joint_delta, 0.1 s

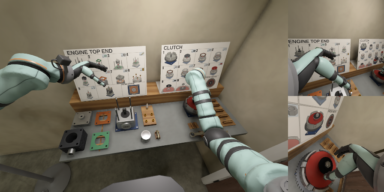R joints 39 21 7 81 38 -149 135, 518 -424 953, 0 0 -100, -2 -100 0, 63, tips 13 1 105, 20 76 105, 6 77 105. L joints 58 65 -36 124 80 -61 108, 479 88 1195, 6 -78 -62, -100 -4 -4, 81, tips 13 10 103, 18 -89 104, 3 -89 105. Torso joints 315. Base. Camera 107 -12 1446, 69 -11 -71, -14 -99 1

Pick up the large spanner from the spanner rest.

R454519492585533507430481t500511500i500489500m500488500 L500500500501500499501500 B500500500
